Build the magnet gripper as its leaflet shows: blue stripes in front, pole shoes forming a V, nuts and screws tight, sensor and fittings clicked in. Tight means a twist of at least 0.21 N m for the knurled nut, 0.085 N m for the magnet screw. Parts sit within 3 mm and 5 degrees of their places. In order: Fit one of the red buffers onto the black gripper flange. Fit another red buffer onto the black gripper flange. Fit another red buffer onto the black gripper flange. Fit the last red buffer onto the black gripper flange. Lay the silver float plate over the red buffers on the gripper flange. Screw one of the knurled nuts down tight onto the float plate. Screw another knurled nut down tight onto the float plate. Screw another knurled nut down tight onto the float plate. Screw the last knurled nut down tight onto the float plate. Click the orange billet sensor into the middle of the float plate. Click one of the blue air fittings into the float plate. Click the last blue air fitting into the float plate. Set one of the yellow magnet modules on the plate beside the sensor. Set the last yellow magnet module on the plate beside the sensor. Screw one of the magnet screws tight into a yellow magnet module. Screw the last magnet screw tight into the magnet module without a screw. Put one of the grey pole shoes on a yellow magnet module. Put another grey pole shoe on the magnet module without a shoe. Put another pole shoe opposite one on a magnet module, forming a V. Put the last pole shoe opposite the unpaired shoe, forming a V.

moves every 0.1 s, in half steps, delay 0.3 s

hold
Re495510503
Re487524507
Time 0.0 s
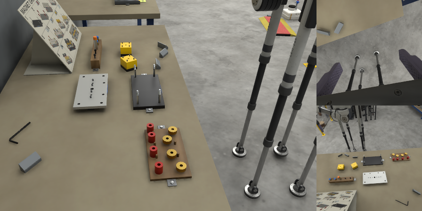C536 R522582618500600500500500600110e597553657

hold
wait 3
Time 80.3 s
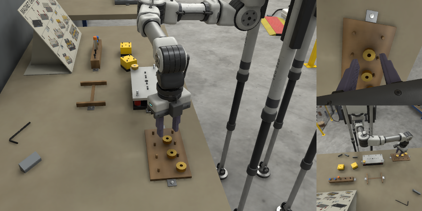C536 R506642413500600500588500548040e493583501

R500500500500498500500
R500502500
R500516500500500500500
R500532500
R500542500
R498536499
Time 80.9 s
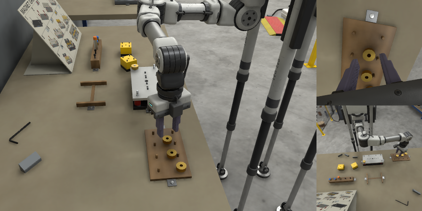C536 R506642413500600500587500548040e493583501

R500522500
R500510500
hold
hold
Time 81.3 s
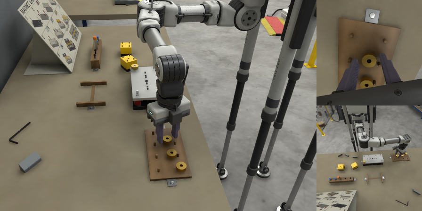C536 R506649413500600500588500548040e493586501

hold
R500498500500500500460
hold
hold
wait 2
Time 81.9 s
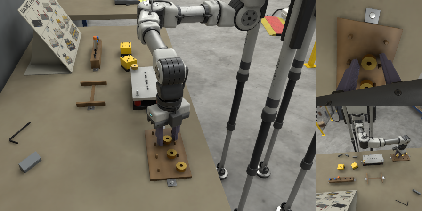C536 R506650413500600500588500548040e493587501

hold
hold
hold
hold
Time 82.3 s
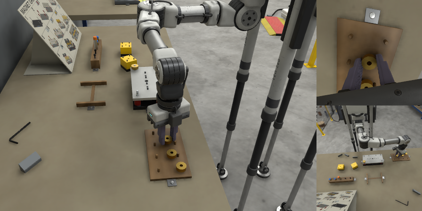C536 R506650413500600500588500548027e493587501

hold
R500480500
R500456503500498500500
R499440514500492500500
R498438532500482500500e495476529
R492444555500466500500e489484555
R490452579500450500500e487486577
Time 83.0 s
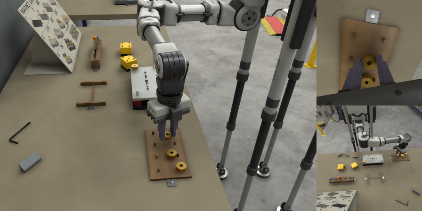C536 R506645413500600500587500549027e493585502

R488464604501434498500
R487474621501424498500
R486484632501418498500
R483492638500414500500
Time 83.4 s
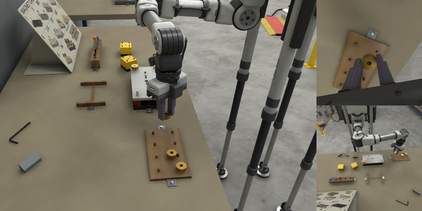C536 R505634425499600500571501570027e491581512

R484496641502412501500
R484500641502412501500
R484500641503412500500
R484500641501414498500e557514639
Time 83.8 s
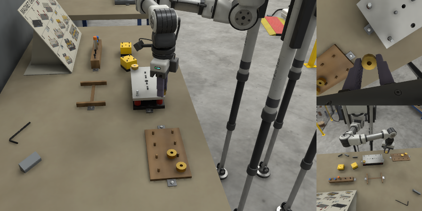C536 R503631448500600499529501596027e491581537

R484502641501414498500e573498639
R483502638500416500500
R486502625502430501500
R489504606502448501500
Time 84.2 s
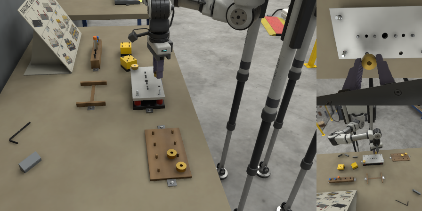C536 R499631480500600499463501593027e499585566

R491508575503470500500e558498562
R494508549501486498500e543478540
R497506523e522476518
Re509488508
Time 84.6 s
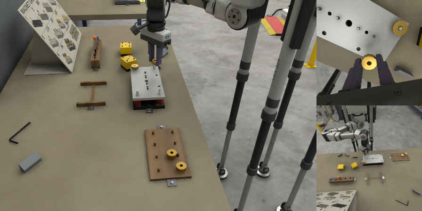C536 R497631503500600499426500568027e515588588

R499502502
hold
hold
hold
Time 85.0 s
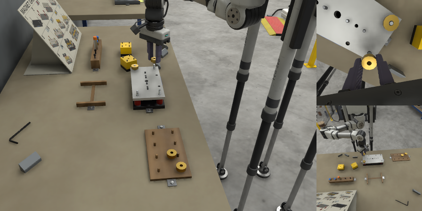C536 R496632508500600500424500565027e521585594

R501508498
R501518498
R500526500
R500526500
R500522500
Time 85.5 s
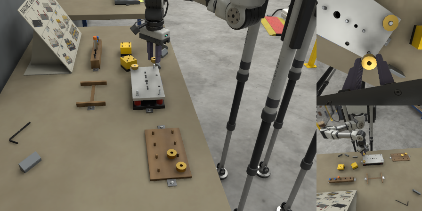C536 R496633508500600500424500565027e521585594

R500518500
hold
hold
R500506500500546500500
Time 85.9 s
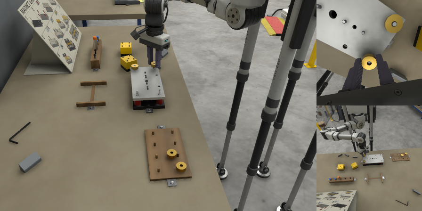C536 R496638508500600500424500565027e521587594

R500506500500592500500
R500506500500618500500
R500506500500620500500
R500504500500620500500
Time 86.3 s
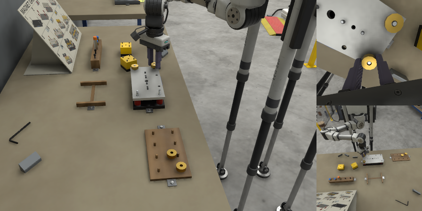C536 R496638508500600500431500572027e521587594

R500504500501620498500e498492499
R500504500500620497500
R500504500498622499500
R500504500500622500500
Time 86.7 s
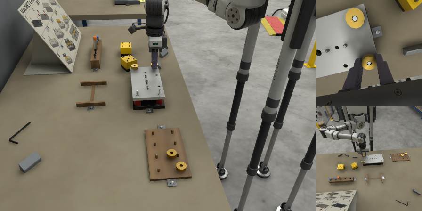C536 R496638508499600500505500600026e522583594

R500504500500620500500
R500504500500620500500
R500504500500622500500
R500504500500622500500
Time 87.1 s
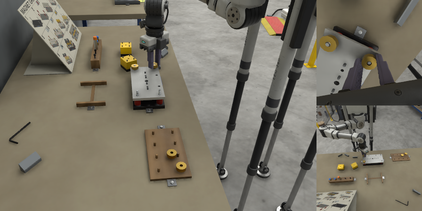C536 R496639508500600500570500572026e522581594

R500504500500620500500
R500504500500620497500
R500504500498620499500
R500504500500622500500
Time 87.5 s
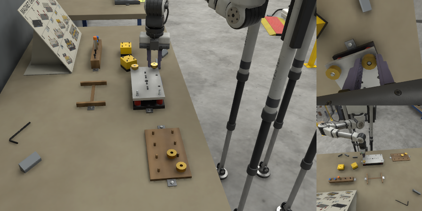C536 R496639508499600500600501497026e522576594

R500504500501622498500e501478493
R500504500501622498500
R500504500500620500500
R500504500500620500500
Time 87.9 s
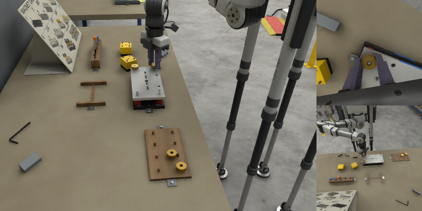C536 R496639508499600500558500418026e523570593

R500504500500620500500
R500504500500622500500e503474493
R500504500498622499500e500508503
R500504500498620499500e499514504
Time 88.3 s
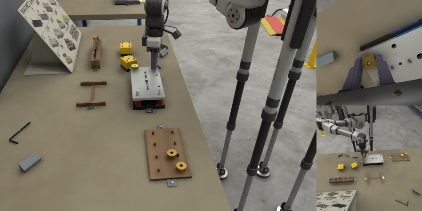C536 R496639508500600500479500402026e524565592

R500504500498612499510
R500504500500576500508
hold
hold
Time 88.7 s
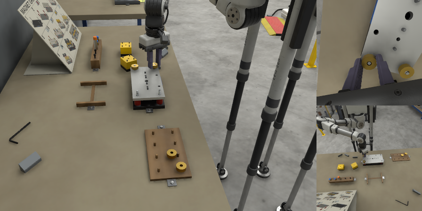C536 R496639508500600500414500449026e525564592

hold
hold
hold
hold
